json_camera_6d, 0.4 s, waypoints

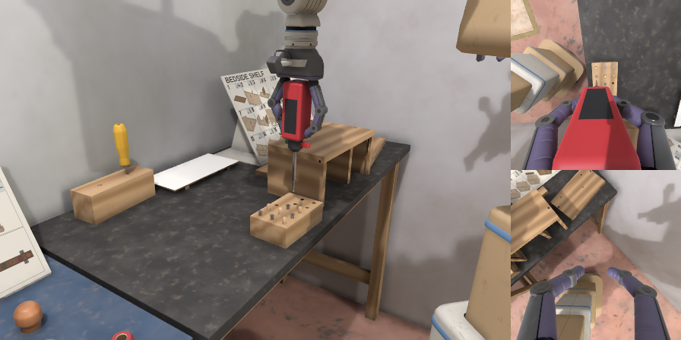R 539 -263 904, -7 73 68, 98 -7 18, 34, tips 0 -26 146, 0 25 147. L 79 -78 751, 0 94 35, -80 -21 57, 34, tips 0 27 145, 0 -24 146. Base. Camera 430, 0 -93 -36
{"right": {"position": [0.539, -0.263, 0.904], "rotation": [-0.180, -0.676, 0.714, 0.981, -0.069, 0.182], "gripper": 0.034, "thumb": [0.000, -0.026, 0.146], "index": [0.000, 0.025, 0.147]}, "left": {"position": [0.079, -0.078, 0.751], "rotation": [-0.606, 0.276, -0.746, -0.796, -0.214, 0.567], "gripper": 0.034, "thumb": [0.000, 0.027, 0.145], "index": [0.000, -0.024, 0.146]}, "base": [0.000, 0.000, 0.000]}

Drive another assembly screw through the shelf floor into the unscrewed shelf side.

{"right": {"position": [0.539, -0.263, 0.904], "rotation": [-0.180, -0.675, 0.715, 0.981, -0.068, 0.182], "gripper": 0.034, "thumb": [0.000, -0.026, 0.146], "index": [0.000, 0.025, 0.147]}, "left": {"position": [0.082, -0.053, 0.764], "rotation": [-0.606, 0.276, -0.746, -0.796, -0.215, 0.566], "gripper": 0.019, "thumb": [0.000, -0.019, 0.117], "index": [0.000, 0.034, 0.097]}, "base": [0.000, 0.000, 0.000]}
